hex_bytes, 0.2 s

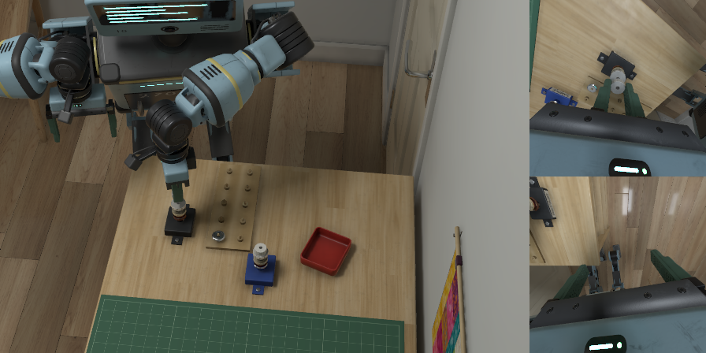R -377 1384 1315, 0 100 0, -99 0 -13, 110. L -176 1442 1202, 1 100 0, -22 0 98, 23. Base. Camera 1560, 1 76 65, 100 -1 0

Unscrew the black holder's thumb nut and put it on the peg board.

80080080080080080000079F7EC7837E87FC88BFFE800800800
